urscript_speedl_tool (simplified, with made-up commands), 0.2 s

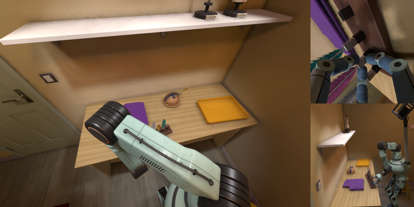R -180 786 311, -39 59 71, -62 41 -67, 14, tips 0 -14 147, 14 8 147, -13 8 147. Base. Camera 834, 0 76 66, 100 0 0

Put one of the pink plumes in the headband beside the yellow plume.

speedl(in_tool([0.000, 0.000, 0.000, 0.00, 0.00, 0.00]), a=5)
rq_move(255)
set_thumb([0.000, 0.007, -0.012])
set_index([-0.047, -0.026, -0.019])
set_middle([0.024, -0.016, -0.018])
set_base([0.000, 0.000, 0.00])
